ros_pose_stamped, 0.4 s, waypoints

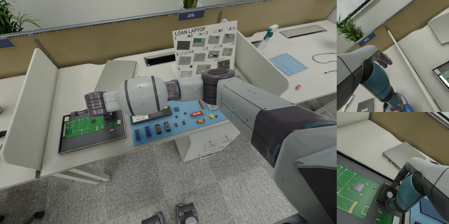R 658 174 796, 1 6 -100, 100 -3 1, 22, tips 21 28 153, 22 87 155, 9 55 79. L 642 580 1022, 0 0 -100, -100 0 0, 119, tips 21 13 152, 30 -130 154, 6 -130 154. Base. Head -17 58. Camera 181 -20 1431, 51 -15 -85, -29 -96 0
right_pose: {position: {x: 0.6581, y: 0.1737, z: 0.7963}, orientation: {x: -0.719, y: -0.695, z: -0.027, w: 0.018}}
right_gripper: {position: 0.0219}
right_thumb: {thumb_x: 0.0212, thumb_y: 0.0285, thumb_z: 0.1533}
right_index: {index_x: 0.0225, index_y: 0.0866, index_z: 0.1552}
right_middle: {middle_x: 0.0089, middle_y: 0.0549, middle_z: 0.0790}
left_pose: {position: {x: 0.6416, y: 0.5800, z: 1.0217}, orientation: {x: -0.707, y: 0.707, z: 0.000, w: 0.000}}
left_gripper: {position: 0.1190}
left_thumb: {thumb_x: 0.0214, thumb_y: 0.0135, thumb_z: 0.1519}
left_index: {index_x: 0.0299, index_y: -0.1296, index_z: 0.1536}
left_middle: {middle_x: 0.0058, middle_y: -0.1301, middle_z: 0.1545}
base: {forward: 0.0000, left: 0.0000, turn_left: 0.000}
head: {pan: -0.290, tilt: 1.009}

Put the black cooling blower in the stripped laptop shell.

right_pose: {position: {x: 0.6584, y: 0.1742, z: 0.7874}, orientation: {x: -0.722, y: -0.692, z: -0.018, w: 0.008}}
right_gripper: {position: 0.0067}
right_thumb: {thumb_x: 0.0223, thumb_y: 0.0437, thumb_z: 0.1498}
right_index: {index_x: 0.0245, index_y: 0.0716, index_z: 0.1516}
right_middle: {middle_x: 0.0090, middle_y: 0.0550, middle_z: 0.0789}
left_pose: {position: {x: 0.6416, y: 0.5798, z: 1.0218}, orientation: {x: -0.707, y: 0.707, z: 0.000, w: 0.000}}
